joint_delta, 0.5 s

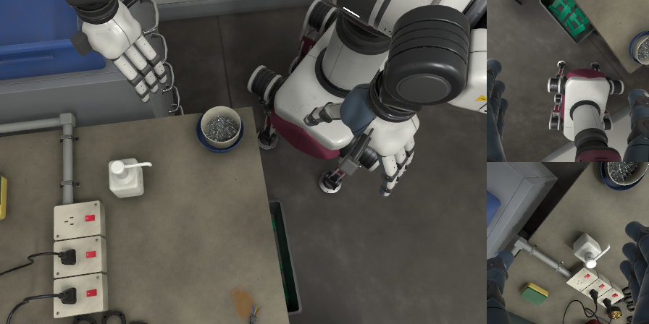R joints 152 47 64 101 -63 -91 -42, 578 -260 1015, 0 0 -100, 0 100 0, 116, tips 0 -68 146, 23 66 147, 0 66 147, -23 66 147. L joints 157 38 75 110 -53 -91 156, 497 141 1074, 2 -2 -100, -3 -100 2, 126, tips 0 76 145, 23 -74 147, 0 -74 147, -23 -74 147. Torso joints 100. Camera 783 133 1640, -28 -18 -94, -60 80 2

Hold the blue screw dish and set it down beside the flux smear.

R488508491555490543539468t500514500i500478499m500478499r500478499 L453535528619392647437500 T501
